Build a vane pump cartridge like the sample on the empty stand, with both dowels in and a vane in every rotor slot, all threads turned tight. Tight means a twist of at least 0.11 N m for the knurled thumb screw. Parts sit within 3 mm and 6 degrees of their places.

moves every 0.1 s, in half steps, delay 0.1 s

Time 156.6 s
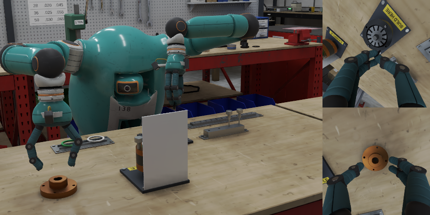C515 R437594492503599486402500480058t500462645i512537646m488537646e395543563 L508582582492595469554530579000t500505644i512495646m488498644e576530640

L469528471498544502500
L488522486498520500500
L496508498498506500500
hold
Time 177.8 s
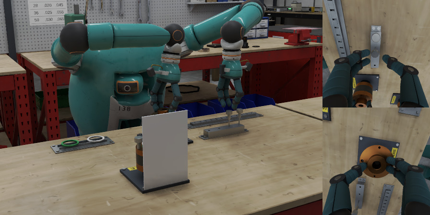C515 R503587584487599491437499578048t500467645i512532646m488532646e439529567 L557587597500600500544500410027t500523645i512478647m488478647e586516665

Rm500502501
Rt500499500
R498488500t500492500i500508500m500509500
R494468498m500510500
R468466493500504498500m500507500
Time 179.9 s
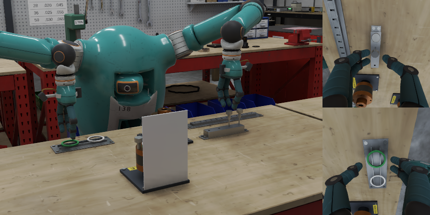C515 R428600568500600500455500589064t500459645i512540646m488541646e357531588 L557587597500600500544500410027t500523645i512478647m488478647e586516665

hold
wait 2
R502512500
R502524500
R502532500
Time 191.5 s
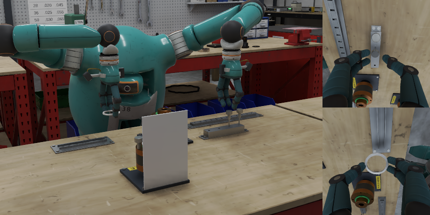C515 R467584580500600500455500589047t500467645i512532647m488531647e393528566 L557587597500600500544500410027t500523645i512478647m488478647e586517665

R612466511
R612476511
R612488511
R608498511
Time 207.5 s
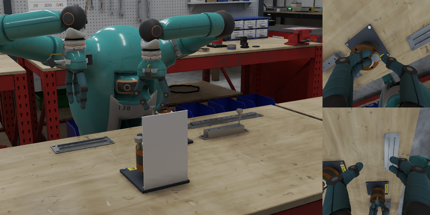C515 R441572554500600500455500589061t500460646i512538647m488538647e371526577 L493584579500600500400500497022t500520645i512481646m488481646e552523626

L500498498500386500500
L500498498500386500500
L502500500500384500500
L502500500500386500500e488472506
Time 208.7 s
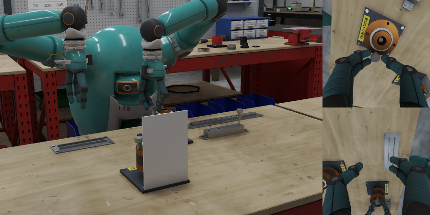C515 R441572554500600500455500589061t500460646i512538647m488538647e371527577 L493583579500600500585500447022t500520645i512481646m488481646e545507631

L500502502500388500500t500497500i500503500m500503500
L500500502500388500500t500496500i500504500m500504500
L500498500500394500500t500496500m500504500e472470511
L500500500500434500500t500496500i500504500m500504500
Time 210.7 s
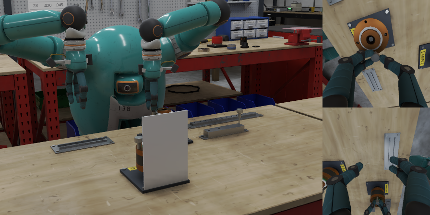C515 R441572554500600500455500589061t500460646i512538647m488538647e371527577 L493584579500600500492500400011t500515645i512486646m488487646e550517627

L498500502500614500500
L498500504500612500500
L500500504500614500500
L500500504500614500500
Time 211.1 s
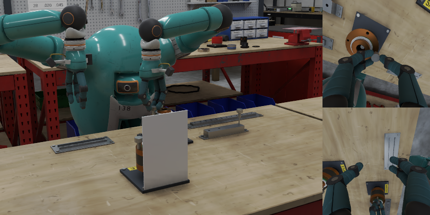C515 R441572554500600500455500589061t500460646i512538647m488538647e371526577 L493584579500600500421500439011t500515645i512486646m488487645e551522626

L500500504500614500500e508516498
L500500504500614500500
L502500504500614500500
L502500502500614500500
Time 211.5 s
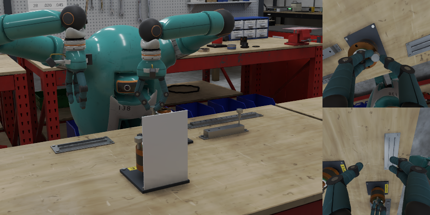C515 R441572554500600500455500589061t500460646i512538647m488538647e371526577 L493584580500600500402500520011t500515645i512486646m488487645e553526625

L502500502500614500500
L502500502500614500500
L502500502500614500500e500510496
L502500502500612500500
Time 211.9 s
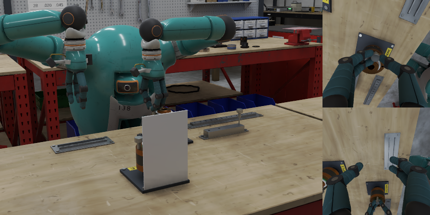C515 R441572554500600500455500589061t500460646i512538647m488538647e371527577 L493584580500600500450500586011t500515645i512486646m488487645e554530624

L502500500500612500500
L502500500500614500500t500493497i500505498m500505498
L502500500500614500500t500498499i500502499m500502499
L502500500500606500500t500501500i500499500m500499500
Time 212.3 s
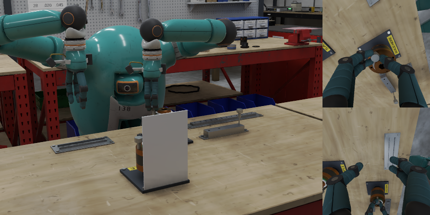C515 R441572554500600500455500589061t500460646i512538647m488538647e371527577 L493584580499600500530500595011t500515645i512486646m488486646e554533624

L500500500500568500500t500502500i500498500m500498500
L500500500t500503500i500498500m500498500
Lm500498500
hold
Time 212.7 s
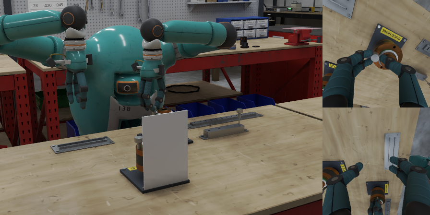C515 R441572554500600500455500589061t500460646i512538647m488538647e371527577 L494583580499600500566500576017t500517645i512483646m488484646e554535623

L500500500500492500500
L498500500500454500500e498488502
L498498500500412498500
L498498500500390498500t500501500i500499500m500499500
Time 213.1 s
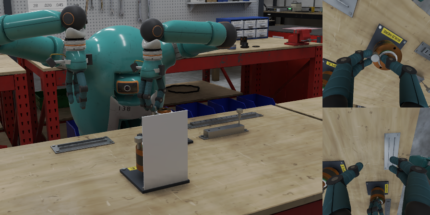C515 R441572554500600500455500589061t500460646i512538647m488538647e371526577 L493583580500600500547500588018t500518645i512483646m488483646e554532624

L498500500500386500500i500498500m500498500
L498500500500388502500t500502501m500498501e498480504
L500500500500386500500i500499501
L500498500500386500500
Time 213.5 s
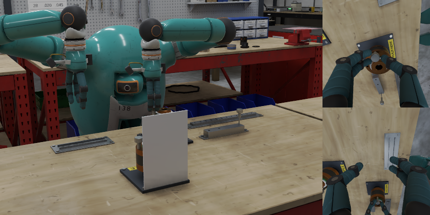C515 R441572554500600500455500589061t500460646i512538647m488538647e371527577 L493584580500600500465500594021t500520645i512481646m488481646e553529624

L498500498500388500500
L498500498500386500500
L500500498500386500500
L500500498500386500500e496480504
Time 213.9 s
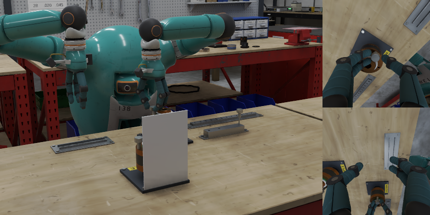C515 R441572554500600500455500589061t500460646i512538647m488538647e371527577 L493583580500600500407500537023t500521646i512481647m488481647e553526625

L500500498500388500500
L500500500500386500500
L500500498500386500500e494478506
L500498498500386498500
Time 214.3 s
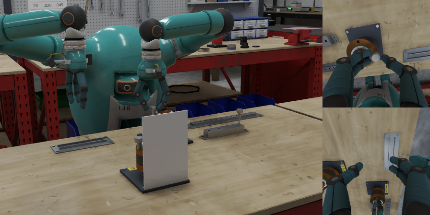C515 R441572554500600500455500589061t500460646i512538647m488538647e371526577 L493584579499600500411500455023t500521646i512481647m488481647e551521626

L502500498500386498500
L502500500500386500500
L502500500500386500500e492472510
L502500502500388500500i500499500
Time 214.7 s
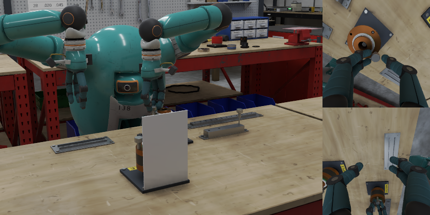C515 R441572554500600500455500589061t500460646i512538647m488538647e371526577 L493583579500600500474500404022t500521646i512481647m488481647e550516628

L500500500500386500500
L502500500500386500500
L502500500500386500500
L500498502500386500500e484470510
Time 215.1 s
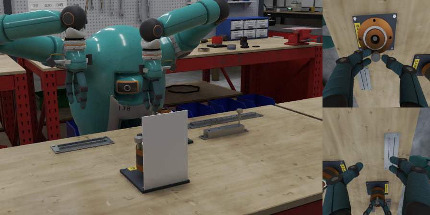C515 R441572554500600500455500589061t500460646i512538647m488538647e371526577 L493584579500600500554500416023t500521646i512480647m488481647e547511629

L500500502500386500500
L500500502500386500500
L500500502500388500500t500495500i500505500m500505500
L500498502500386500500i500506500
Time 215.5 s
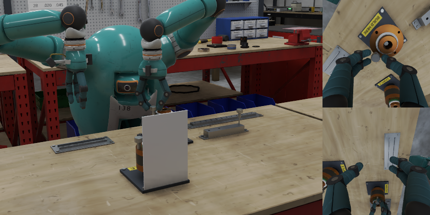C515 R441572554500600500455500589061t500460646i512538647m488538647e371526577 L493583580500600500599500485023t500520646i512480647m488481647e544505632

L500500502500394500500t500495500i500506500m500506500e474470513
L500500500500432500500t500497499i500503499m500503499
Lt500493497i500504498m500506498
Lt500489495i500507497m500509496
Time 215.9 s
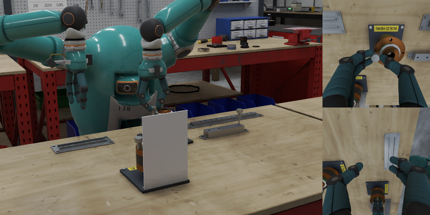C515 R440572554500600500455500589061t500460646i512538647m488538647e371527577 L493583580500600500590500545014t500516646i512486647m488485647e540501633

Lt500489495m500509496
L500498500500508500500t500489495i500508497m500510496
L500498500500546500500t500489496m500509497
L500498500500588500500
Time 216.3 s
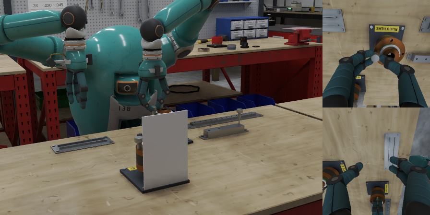C515 R441572554500600500455500589061t500460646i512538647m488538647e371527577 L494584580500600500592500539011t500515645i512487646m488486646e541502633

L500498498500610500500
L500498498500614500500
L498498498500614500500
L498500498500612500500
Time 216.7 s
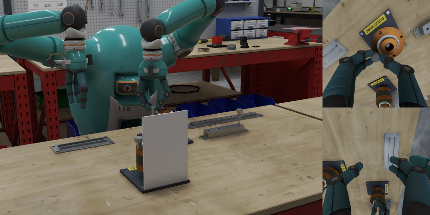C515 R441572554500600500455500589061t500460646i512538647m488538647e371527577 L494584579500600500592500461011t500515645i512487646m488486646e546509630

L498500500500614500500
L498498500500616500500e512520494
L498498500500614500500
L498500500500612500500
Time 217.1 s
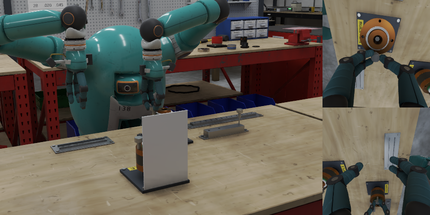C515 R441572554500600500455500589061t500460646i512538647m488538647e371526577 L493583579500600500532500405011t500515645i512487646m488486646e549514628

L498500500500612500500
L498500502500614500500
L498500502500614500500
L498500502500614500500e506520494
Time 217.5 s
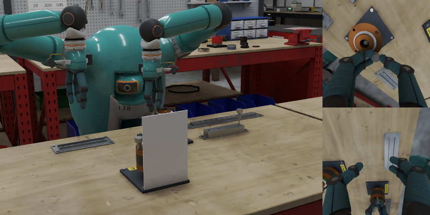C515 R441572554500600500455500589061t500460646i512538647m488538647e371526577 L493584579500600500451500413011t500515645i512487646m488486646e551520626

L498500502500612500500
L498500502500614500500
L498500502500614500500
L500500504500614500500e504514496
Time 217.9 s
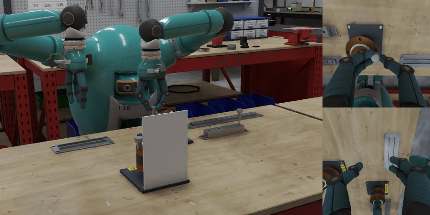C515 R441572554500600500455500589061t500460646i512538647m488538647e371526577 L493584579500600500402500478011t500515645i512487646m488486646e552524625

L500500504500614500500
L500498504500612500500
L500500502500614500500
L502500502500614500500
